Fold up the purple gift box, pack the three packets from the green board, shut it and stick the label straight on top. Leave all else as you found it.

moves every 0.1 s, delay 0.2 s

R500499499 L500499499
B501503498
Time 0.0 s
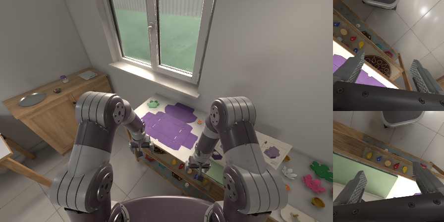C544 R544689322500600500400500499094e546563308 L470675341500600499400500500094e464558305

B503509491
B506518482
B509527473
B513536465
B516543458
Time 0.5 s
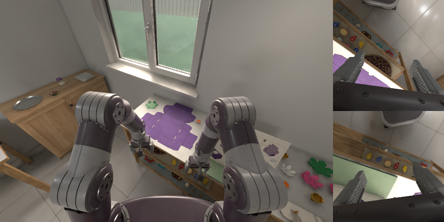C544 R543689322500600500400500499094e544563308 L469674341500600499400500500094e463558306

B518549452
B520554446
B522558442
B524561439
B524563438
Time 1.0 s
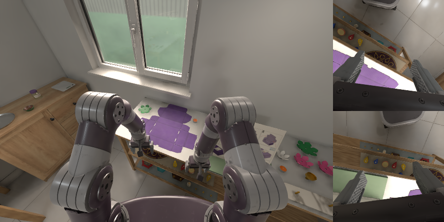C544 R544689322500600500400500499094e548563308 L470675341500600499400500500094e466558304

B524563437
B524562438
B523560441
B521556444
B519551449
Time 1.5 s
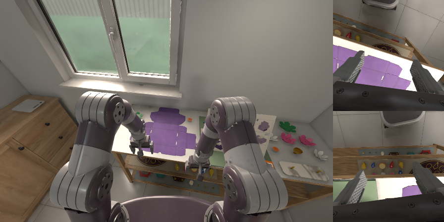C544 R544689322500600500400500499094e549563308 L470675341500600499400500500094e467558303

B517546455
B514539462
B511531469
B508523477
B505514486
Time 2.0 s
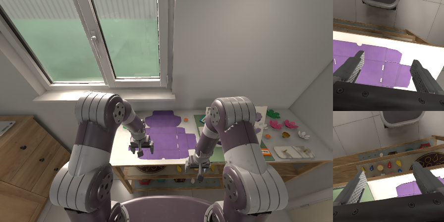C544 R545689322500600500400500499094e547563307 L471675340500600499400500500094e466557305

hold
hold
B500500500
R500502499 L500502499
R499509500e500510501 L499509500e500510501
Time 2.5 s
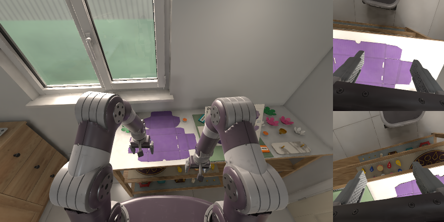C544 R544689322500600500400500499094e546563308 L470675340500600499400500500094e464557305

R499515500e500516499 L499516500e500517499
R500516499e500517498 L500516499e500518498
R500510499e500511499 L500510498e500512499
Re500505500
R500500499
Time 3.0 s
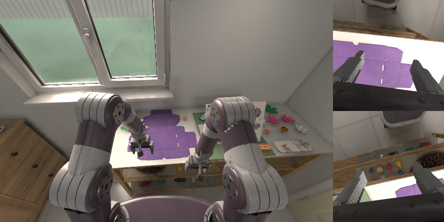C544 R544689322500600500400500499094e546563308 L470675340500600499400500500094e464557305

hold
hold
hold
R500506529506500500460 L496510526507499499460
R499513558511499501460 L491520552513498499460
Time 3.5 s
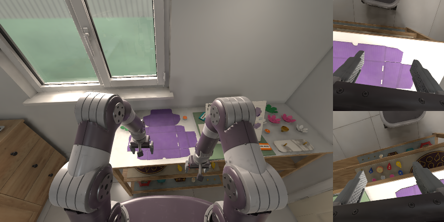C544 R544689324500600501400500499094e546563308 L470675342500600501400500500094e464558305

R499515569513499501460 L487524561515498499460
R500513569514499501460 L485524560516499500460
R501511565514499501460 L482522556517499500460
R502510562514499501478 L480520552517498500482
R503509561514499501500 L478520549517498500500
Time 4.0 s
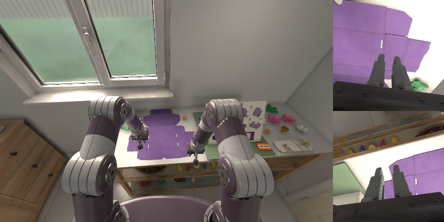C544 R544696356498597522400499498012e547575319 L463688370501597525400502497009e460572319

R504508560515499500500 L477520546517498501500
R505507558515499500500 L474519544517498502500
R505506556514499500500 L472518540517498502500
R506504553514499500500 L471517535517499502500
R506503550514498500500 L473514530516499502500
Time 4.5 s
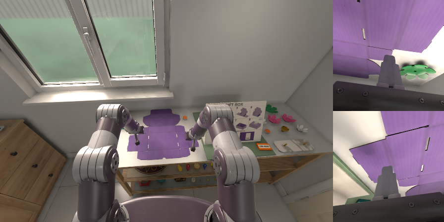C544 R546702391497588548400499495000e549589328 L449700398497584555400501494000e453590329

R506503548514498500500 L484508517510499502500
R507501543514499500500 L494502505504499501500
R506499525509500500500
hold
hold
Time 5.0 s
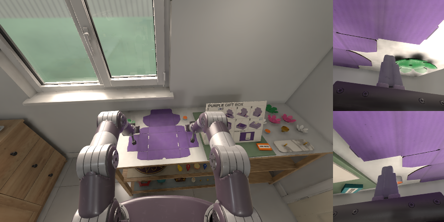C544 R548703411496577564400500493000e552602333 L443704404495577564400500493000e449599331

R499499499
hold
hold
L501498499
hold
hold
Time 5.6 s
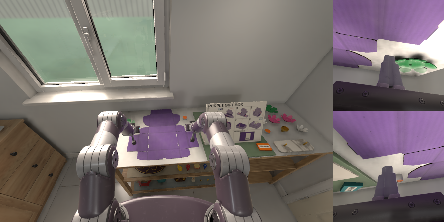C544 R548703412496577564400500493000e552602333 L443703404495577564400500493000e449599331

hold
R500502498 L500502498
R500508497 L500507497
R500510497 L500510496
R500508497 L500509496
